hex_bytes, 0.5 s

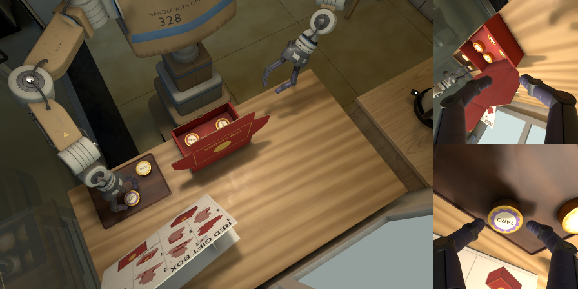R -309 963 165, 17 98 -12, 37 5 93, 59, tips 0 -38 146, 0 38 147. L 177 805 502, -52 74 -43, 85 51 -14, 39, tips 0 28 146, 0 -27 146. Base. Camera 1808, -1 94 35, 100 1 0

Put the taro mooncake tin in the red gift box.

81B7EC88F800800800B928008677E88007587CF7FD803802800800800B22800800800800800800800800800
